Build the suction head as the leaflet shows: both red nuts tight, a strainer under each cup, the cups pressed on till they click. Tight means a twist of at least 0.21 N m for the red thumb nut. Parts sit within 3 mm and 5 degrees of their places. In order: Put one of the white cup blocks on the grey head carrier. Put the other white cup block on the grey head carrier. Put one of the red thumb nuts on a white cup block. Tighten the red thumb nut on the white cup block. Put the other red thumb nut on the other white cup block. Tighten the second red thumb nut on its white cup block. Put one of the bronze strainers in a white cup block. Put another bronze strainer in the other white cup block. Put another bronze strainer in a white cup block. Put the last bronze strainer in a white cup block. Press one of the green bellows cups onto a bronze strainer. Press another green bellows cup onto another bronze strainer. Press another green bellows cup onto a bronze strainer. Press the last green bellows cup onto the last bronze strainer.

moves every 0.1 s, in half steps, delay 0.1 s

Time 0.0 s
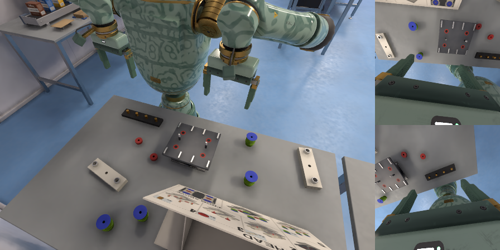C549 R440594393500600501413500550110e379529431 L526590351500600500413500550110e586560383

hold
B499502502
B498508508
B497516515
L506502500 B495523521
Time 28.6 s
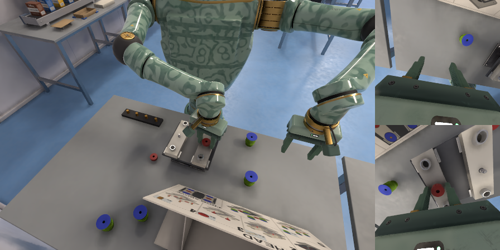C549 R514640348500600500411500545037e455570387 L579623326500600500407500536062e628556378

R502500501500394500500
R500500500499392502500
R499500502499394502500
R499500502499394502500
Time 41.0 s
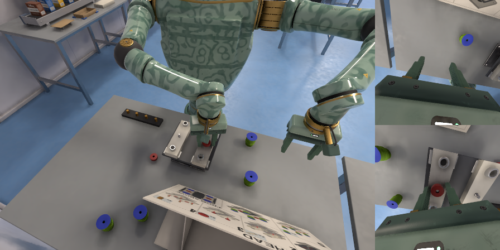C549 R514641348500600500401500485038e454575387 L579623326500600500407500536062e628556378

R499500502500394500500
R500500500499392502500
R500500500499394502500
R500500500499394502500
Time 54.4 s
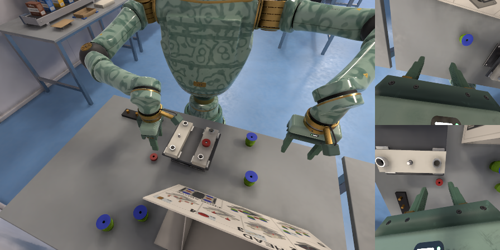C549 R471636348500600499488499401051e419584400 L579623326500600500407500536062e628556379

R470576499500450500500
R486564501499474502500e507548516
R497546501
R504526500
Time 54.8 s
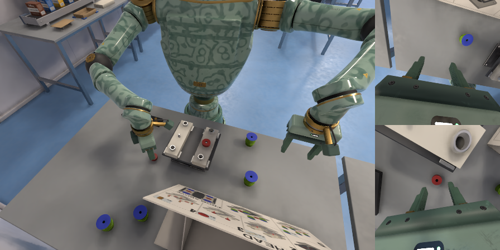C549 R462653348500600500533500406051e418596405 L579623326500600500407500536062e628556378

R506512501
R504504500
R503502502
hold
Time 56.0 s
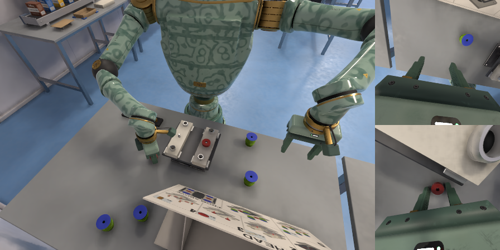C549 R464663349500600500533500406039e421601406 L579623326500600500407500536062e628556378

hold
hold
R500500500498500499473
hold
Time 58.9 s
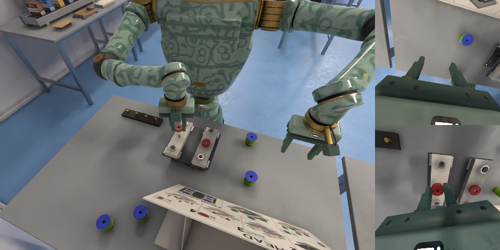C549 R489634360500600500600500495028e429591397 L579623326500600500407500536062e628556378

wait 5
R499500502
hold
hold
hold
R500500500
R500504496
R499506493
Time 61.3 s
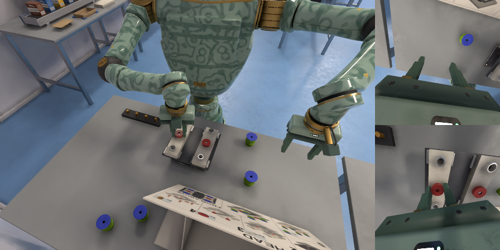C549 R490640357500600500600500495028e430595398 L579623326500600500407500536062e628556378

R499500502501606498500e493480496
R499500502499606497500
R499500502498606499500
R499500502501608498500
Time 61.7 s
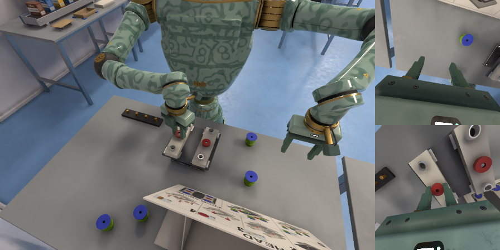C549 R490640357500600500570500428028e429590397 L579623326500600500407500536062e628556379

R499500502499608497500
R499500502498606499500e496482495
R499500502500608500500
R499500502500606500500
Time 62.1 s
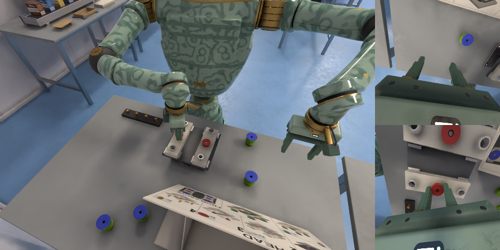C549 R490640357500600500495500400028e428585395 L579623326500600500407500536062e628556378

R499500502500606500500
R499500502499606497500
R499502502499606497500
R499502502501606498500e502482497
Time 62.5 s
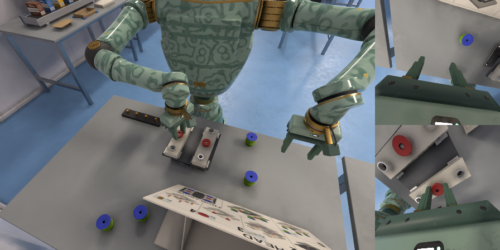C549 R490640357500600500423500436028e427579394 L579623326500600500407500536062e628556378

R499502502501608498500
R499502502501606498500
R499502502501606498500
R499500502499606497500
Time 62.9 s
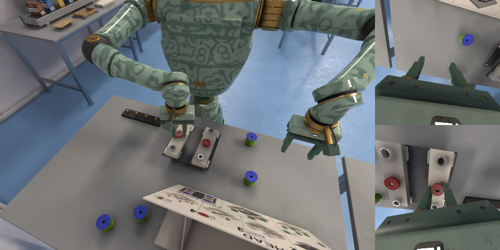C549 R490640357500600500401500512028e428573393 L579623326500600500407500536062e628556378

R499502502499608497500
R499502502499592497510
R499500502499514497500
R502500501500434500500e494526503
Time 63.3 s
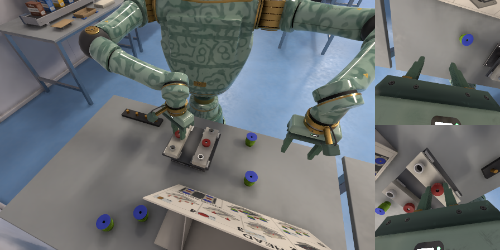C549 R490640357500600500432500573028e429568392 L579623326500600500407500536062e628556378

R502498501500398500500
R502498501500392500500
R500498500499392502500
R500500500499392502500
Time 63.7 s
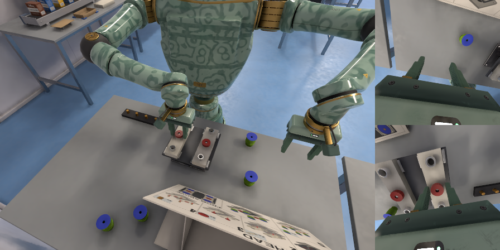C549 R490640358501600500403500525038e427573393 L579623326500600500407500536062e628556379

R500500500500392500500
R500500500500394500500
R499500502499394502500
R499500502499392502500
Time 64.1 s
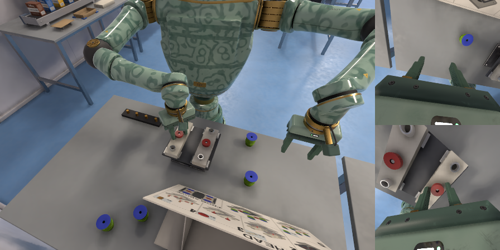C549 R490640357501600500416501445038e427579394 L579623326500600500407500536062e628556379

R500500500499392502500e503530506
R500498500499392502500
R499498502499392502500
R501500503499394502500
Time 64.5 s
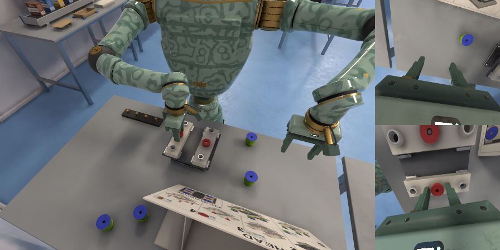C549 R489640357500600500474500403038e428584395 L579623326500600500407500536062e628556378

R502500501500394500500
R500500500500392500500e508528507
R500500500499392502500
R500500500499392502500
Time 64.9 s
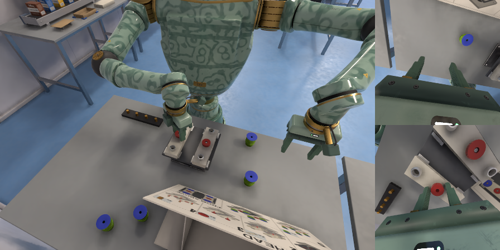C549 R489640357500600500562500421038e429590396 L579623326500600500407500536062e628556379

R500500500499394502500
R499500502499392502500e508528507
R501498503500394500500
R502498501500394500500
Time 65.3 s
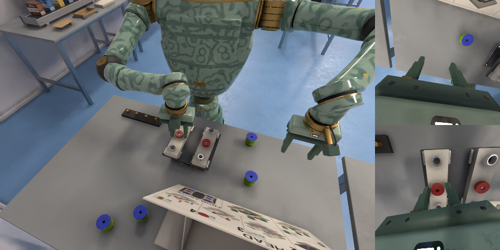C549 R489640357500600500600500493038e430595398 L579623326500600500407500536062e628556378

R500500500499392502500e511526509
R499500502499392502500
R499500502499392502500
R500500500500394500500e516526509
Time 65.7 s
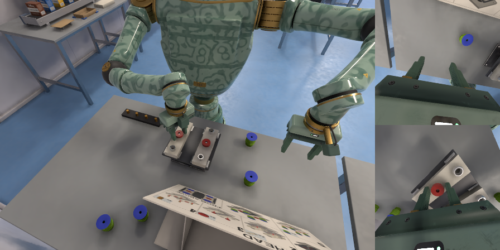C549 R490640357500600500580500560038e433600399 L579623326500600500407500536062e628556379

R500500500500392500500
R502500501499400502500
R501498503499436502500
R499498502
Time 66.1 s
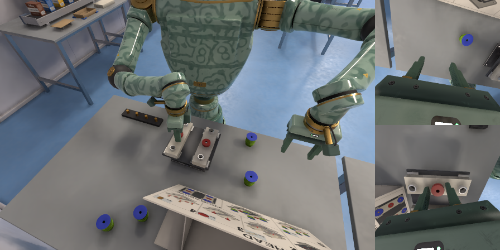C549 R489640357500600500510500599038e436605401 L579623326500600500407500536062e628556378

hold
hold
R500500500500546500462e497496498
R500500500500592500500
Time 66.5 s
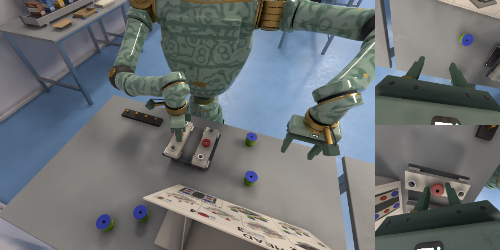C549 R489640358500600500492500600038e436606401 L579623326500600500407500536062e628556378

R499500502501606498500
R500500500499606497500
R500500500500608500500e488478493
R500500500500608500500
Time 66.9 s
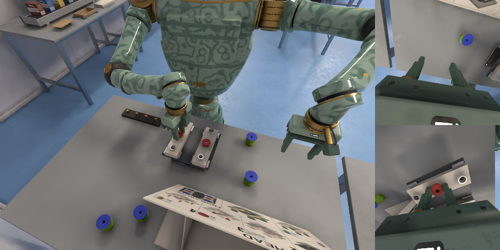C549 R490640358500600500563500578028e433601400 L579623327500600500407500536062e628556378

R500500500501610498500
R500500500501610498500
R500500500499608497500e491480495
R500500500499606497500
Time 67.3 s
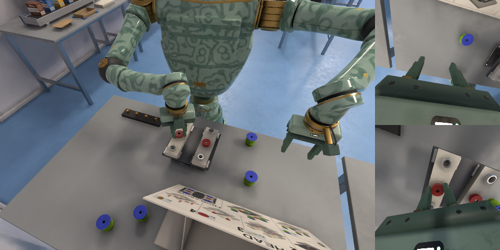C549 R490640358500600500600500506028e431595398 L579623327500600500407500536062e628556378

R500500500499608497500
R500500500499608497500
R500500500499608497500e493482496
R500500500499606497500
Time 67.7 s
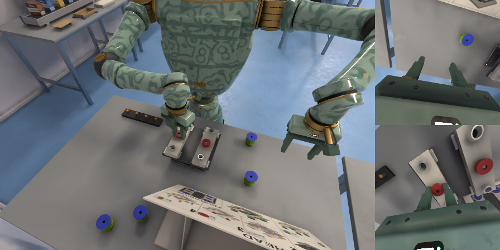C549 R490640358499600500572501430028e429590396 L579623326500600500407500536062e628556378

R499500502499608497500
R499500502498608499500
R499500502498608499500e495482497
R499500502498608499500
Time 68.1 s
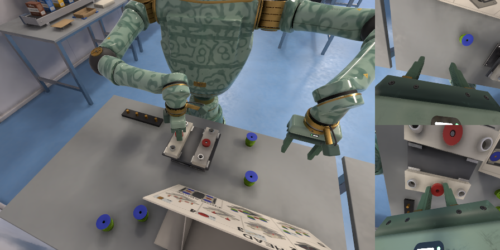C549 R490640357500600501498501400028e428584395 L579623326500600500407500536062e628556378

R499500502498606499500
R499500502498608499500
R499500502498608499500
R499500502500608500500
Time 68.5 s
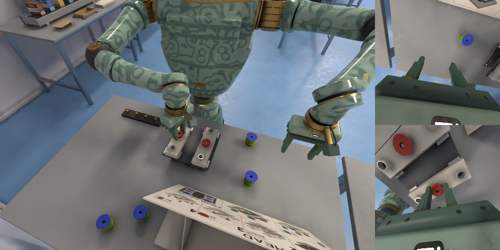C549 R490640357500600500425500434028e427579394 L579623326500600500407500536062e628556378

R499500502501606498500e499480497
R499500502501606498500
R499500502501608498500
R501500503499608497500
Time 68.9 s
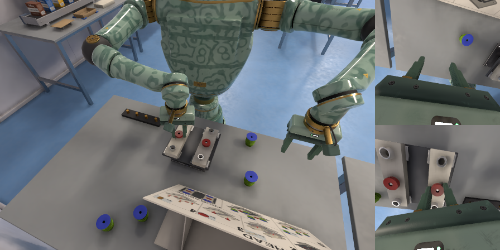C549 R490640357500600500401500511028e428574393 L579623326500600500407500536062e628556378

R501500503499608497500
R501500503499592497510
R501500503498516499509e500504500
R501500503500434500500
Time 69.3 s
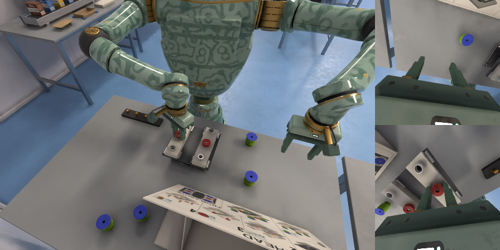C549 R489640357500600500437500578030e429568392 L579623326500600500407500536062e628556378

R500498500500398500500
R500498500500390500500
R500498500500392500500
R500500500500392500500
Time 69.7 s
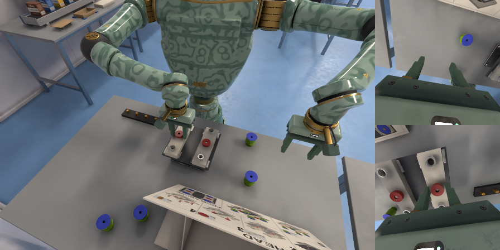C549 R489640358500600500403500525037e428573393 L579623326500600500407500536062e628556378

R500500500499392502500
R499500502499394502500
R501500503500392500500e502532505
R500498500500392500500
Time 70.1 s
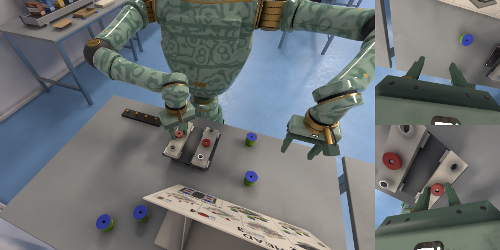C549 R489640358500600500416500446037e427578394 L579623326500600500407500536062e628556378

R498500499499392502500
R500500500499392502500
R501500503499394502500
R499498502499392502500
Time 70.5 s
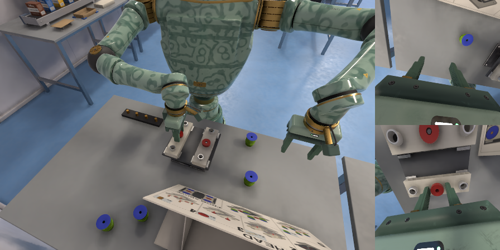C549 R489640357500600500483500401037e428584395 L579623326500600500407500536062e628556378

R500500500499392502500e505530507
R502500501500392500500
R501500503500392500500
R500498500499392502500
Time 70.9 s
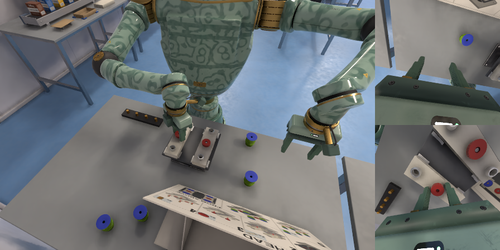C549 R489640357500600500553500415037e429590396 L579623326500600500407500536062e628556378

R500498500499392502500
R500500500499392502500e509528508
R500500500500392500500
R499500502500392500500
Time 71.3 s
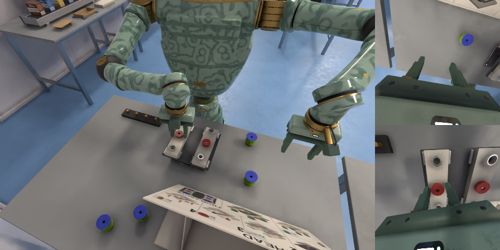C549 R490640357500600500600500492037e430595398 L579623326500600500407500536062e628556379

R499500502499392502500
R502500501499394502500e513528510
R502498501500392500500
R499500502500392500500
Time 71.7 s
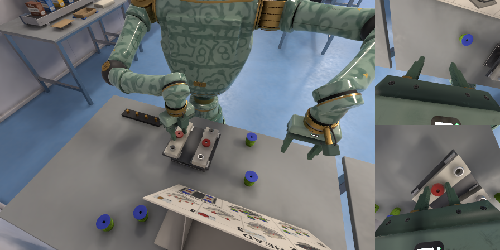C549 R489640357500600500580500560037e433600399 L579623326500600500407500536062e628556379

R499500502499394502500
R500500500499402502500e516526509
R502500501500438500500
R500500500500478500500
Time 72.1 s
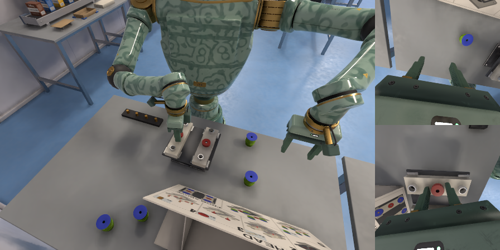C549 R489640358500600500510500599037e436605401 L579623326500600500407500536062e628556378

R500498500
hold
R499498502500508500462
R499498502500546500500
